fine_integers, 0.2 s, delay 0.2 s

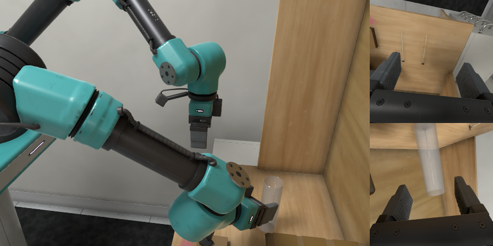R 828 -84 122, 55 72 -42, -79 61 0, 72. L 683 81 180, 0 0 -100, -4 100 0, 94. Camera 790 -649 623, -18 85 -49, 98 20 0
82813,-8394,12187,-9111,18428,5793,7200,68268,8129,18039,567,-31409,73,9400

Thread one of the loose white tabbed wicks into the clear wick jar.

85552,-4639,10253,-9112,18512,5825,7200,68275,8152,18028,570,-31406,74,9400
